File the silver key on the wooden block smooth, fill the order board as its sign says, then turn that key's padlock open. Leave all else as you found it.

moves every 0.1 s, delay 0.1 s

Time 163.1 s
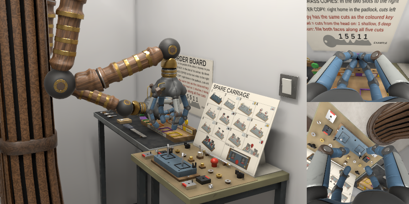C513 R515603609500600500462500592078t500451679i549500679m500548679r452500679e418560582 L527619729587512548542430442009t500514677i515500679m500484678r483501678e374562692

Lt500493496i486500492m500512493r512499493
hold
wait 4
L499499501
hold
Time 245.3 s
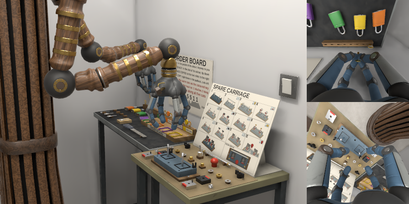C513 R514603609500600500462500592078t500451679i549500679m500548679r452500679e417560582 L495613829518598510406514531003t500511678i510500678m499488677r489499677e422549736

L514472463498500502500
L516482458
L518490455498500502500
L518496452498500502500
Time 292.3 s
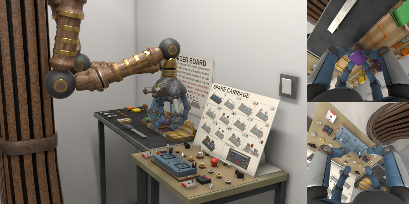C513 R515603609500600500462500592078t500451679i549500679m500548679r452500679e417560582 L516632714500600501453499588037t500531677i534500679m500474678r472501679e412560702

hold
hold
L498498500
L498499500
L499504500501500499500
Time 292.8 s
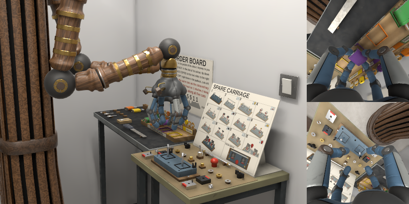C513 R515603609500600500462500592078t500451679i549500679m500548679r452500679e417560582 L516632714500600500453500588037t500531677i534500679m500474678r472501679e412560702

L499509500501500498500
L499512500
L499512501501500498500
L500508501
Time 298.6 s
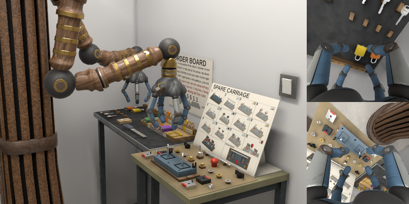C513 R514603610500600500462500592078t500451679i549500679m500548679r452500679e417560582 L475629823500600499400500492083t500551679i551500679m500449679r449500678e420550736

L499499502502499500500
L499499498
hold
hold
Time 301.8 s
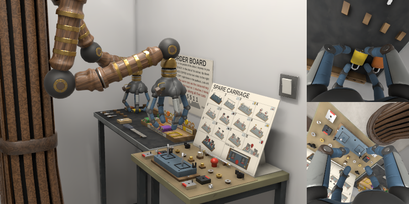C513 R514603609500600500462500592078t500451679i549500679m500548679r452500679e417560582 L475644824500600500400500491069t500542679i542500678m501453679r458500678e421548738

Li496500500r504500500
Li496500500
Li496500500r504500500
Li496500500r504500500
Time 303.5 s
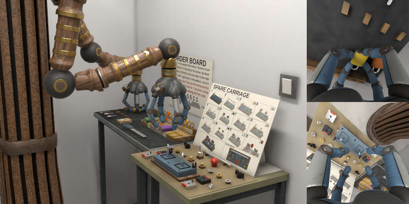C513 R514603609500600500462500592078t500451679i549500679m500548679r452500679e417560582 L475644824500600500400500491048t500535676i525498676m503467674r465501677e421548738

Lm493510496
Li478506487
hold
L500498497
L501496495i478507487m491510496
L503496491501500499500
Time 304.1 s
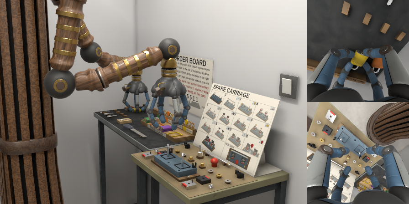C513 R514603609500600500462500592078t500451679i549500679m500548679r452500679e417560582 L475644824500600500400500491048t500534676i524499676m503467674r465501678e421549737

L504497487501500498500i480507488r530498484
L502500488i483507490m491510496r528496486
L500503494500500499500
L500503497i486507492m492510496r527495486
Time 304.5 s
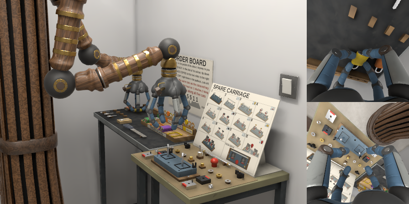C513 R514603609500600500462500592078t500451679i549500679m500548679r452500679e417560582 L477643820502600502400502491046t500533676i520500674m501467675r466503677e419551733

hold
hold
Lt500494497i493504496m496505498r515497494
Lt500499500i500499500m499500500r501500500
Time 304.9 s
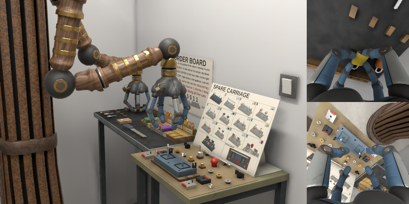C513 R514603609500600500462500592078t500451679i549500679m500548679r452500679e418560582 L477643820503600503400503491046t500533676i520500674m501467674r466504677e419551733

Lt500501500i501500500m500499500r499500500
L499502497t500501500i501500500m500498500r498500500
Lt500501499i502500499m500497500r498499500
Lt500502499i503500499m500497500r497499500
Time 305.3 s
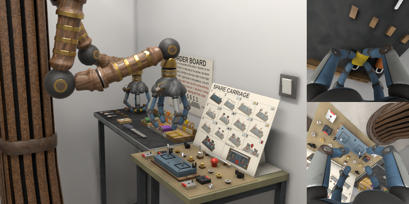C513 R515603609500600500462500592078t500451679i549500679m500548679r452500679e418560582 L477644820503600502400503491051t500536677i522500674m501465674r463505677e419551733

Lt500511501i516500502m500488502r490497501
Lt500515502i525500504m499483503r485496501
Lt500512502i523500504m499486503r486496501
Li516500503m499493503r493498501
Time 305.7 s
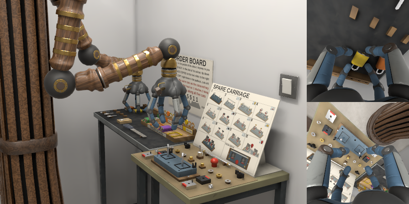C513 R514603609500600500462500592078t500451679i549500679m500548679r452500679e417560582 L477644820502600502400503491079t500549678i543500677m501451677r450501678e419551733

Lt500502501r499499501
hold
Lr501500500
hold
Li501500500
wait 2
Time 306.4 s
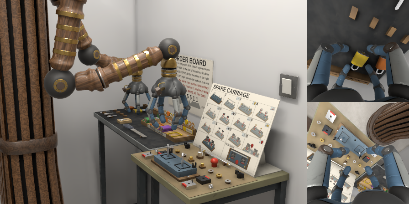C513 R514603609500600500462500592078t500451679i549500679m500548679r452500679e417560582 L477644820502600501400503491082t500551679i551500679m500449679r449500679e419551733

L499496499
L499493499
L500489499500499500500
L500485499500498500500
L499482500500495500500
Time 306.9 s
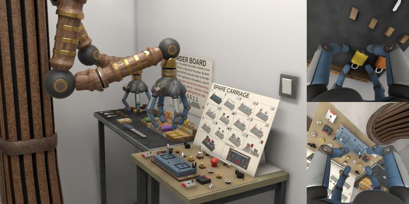C513 R514603609500600500462500592078t500451679i549500679m500548679r452500679e417560582 L477641820503600502401503490082t500551679i551500679m500449679r449500679e419551732

L499482500499491501500t500497500i497500500m500503500r503500500
L499483501499488501500t500492500i492500500m500509500r508500500
L500484502499486501500t500498500i499500500m500502500r501500500
L499486501499486501500t500494498i491500497m500510497r509500497
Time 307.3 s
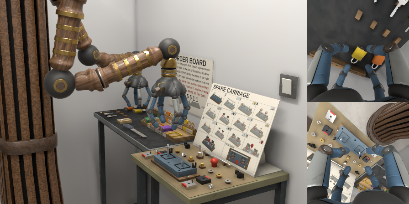C513 R514603609500600500462500592078t500451679i549500679m500548679r452500679e417560582 L477634820502600501402502478077t500548679i549500679m500452679r451500679e419551732

L499488501499488501500t500498500i498500500m500503500r502500500
L498492500499491501500t500496500i496500500m500504500r504500500
L499494500500495500500t500497501i498500501m500502501r502500501
L499496499500498500500t500496501i497500501r503500501
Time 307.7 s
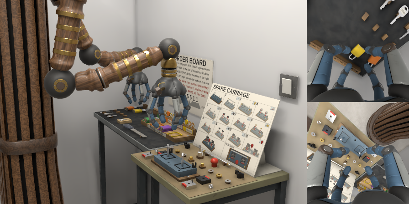C513 R515603609500600500462500592078t500451679i549500679m500548679r452500679e417560582 L476630821500600500408500461066t500544678i544500678m500458678r456500678e420551733

Lt500497499i495500499m500505499r505500499
L500499499t500489496i484500494m500516494r516500494
Lt500498499i498500499m500502499r503500499
Lt500502502i503500502m500497502r498500502
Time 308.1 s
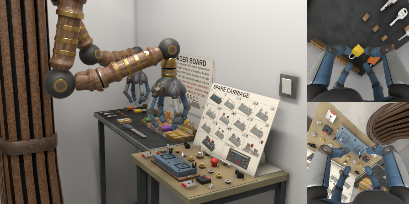C513 R514603609500600500462500592078t500451679i549500679m500548679r452500679e417560582 L476629821500600500409500459048t500535677i534500676m500467676r466500676e421551733

Lt500506503
Lt500503501r496500502
hold
L499500499m500499500
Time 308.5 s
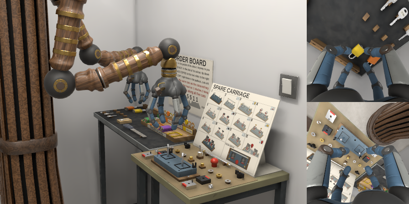C513 R514603609500600500462500592078t500451679i549500679m500548679r452500679e417560582 L476629821500600500409500459059t500540679i540500679m500461679r461500679e421551733

L499505499
L499511499
L499519500
L500525501
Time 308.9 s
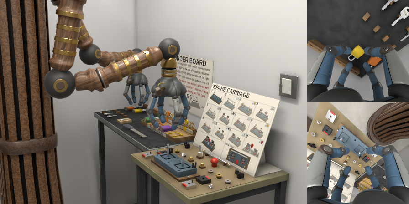C513 R514603609500600500462500592078t500451679i549500679m500548679r452500679e417560582 L476634821500600500409500459059t500540679i540500679m500460679r461500679e421550734

L500524500
L499519499
L498513499
L499507499
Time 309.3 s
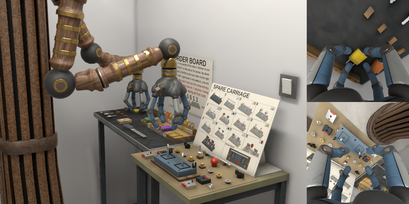C513 R515603609500600500462500592078t500451679i549500679m500548679r452500679e417560582 L476643821500600499409500459059t500540679i540500679m500460679r461500679e422549736

hold
hold
Lt500498500i497500500m499502500r503500500
Lt500495500i494500500m500504500r505500500
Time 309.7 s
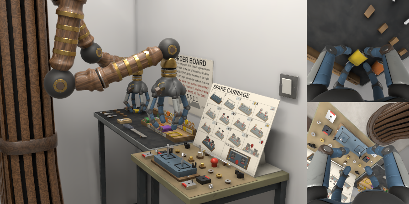C513 R514603609500600500462500592078t500451679i549500679m500548679r452500679e417560582 L476644822500600500409500459058t500539679i540500679m500461679r461500679e422549736

Lr505500500
Lt500495500i494500500m500504500r505500500
Lt500495500i494500500m500505500r505500500
Lt500501500i494500500r505500500
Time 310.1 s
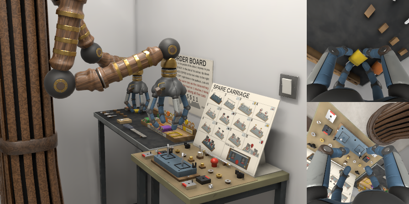C513 R515603609500600500462500592078t500451679i549500679m500548679r452500679e417560582 L476644822500600500409500459050t500534679i533500679m500464679r467500679e422549736

Lt500501500i494500500m500505500r506500500
L499500499i499500500m500506500r506500500
Li499500499m500506500r501500500
Lm500507499
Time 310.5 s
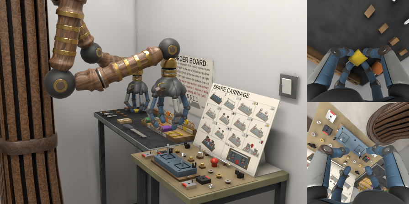C513 R514603609500600500462500592078t500451679i549500679m500548679r452500679e417560582 L476644822500600500409500459048t500535679i531500680m501468680r470500680e422549736

Lm499508499r500500499
Lm499508499
Lt500495498i492500497m499509496r509500497
Lt500487495i481500491m500519490r520500491
Lt500480491i472500485m500528483r529500484
Lt500480490i470500483m500530482r530500483
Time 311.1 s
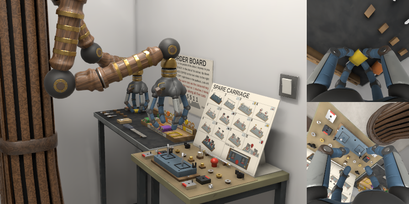C513 R515603609500600500462500592078t500451679i549500679m500548679r452500679e417560582 L476644822500600500409500459042t500533679i529500679m500471679r472500679e422549736

hold
Li471500484m500529484
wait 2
L499496499
L500491498
L501485496
L503480491
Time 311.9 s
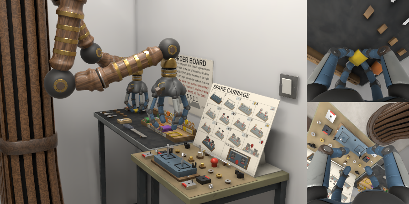C513 R514603609500600500462500592078t500451679i549500679m500548679r452500679e417560582 L476642821500600500409500459041t500533678i529500679m500472679r472500679e421550735

L507477481
L511476471500499500500
L514477461
L517478456
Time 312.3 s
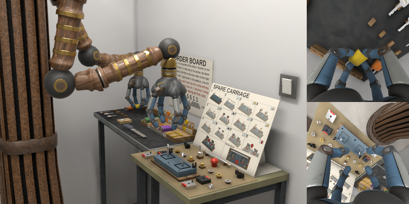C513 R514603609500600500462500592078t500451679i549500679m500548679r452500679e417560582 L479634814500600500409500458041t500533678i529500679m500472679r472500679e419553729

L518478453
L518479452499499500500
L519481452
L519485452
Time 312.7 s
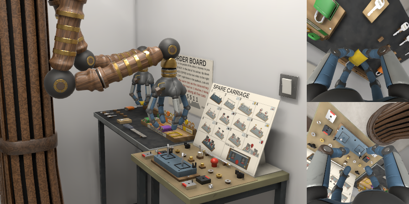C513 R515603609500600500462500592078t500451679i549500679m500548679r452500679e417560582 L488624792500600501410501457041t500533678i529500679m500472679r472500679e414557716

L519489451
L519493450500499500500
L519496450
L519499449
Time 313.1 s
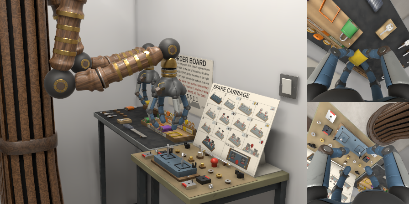C513 R515603609500600500462500592078t500451679i549500679m500548679r452500679e417560582 L496620770500600501410501456041t500533678i529500679m500472679r472500679e411559709

L519499449499499499500
L519499450
L519499450
L519500450
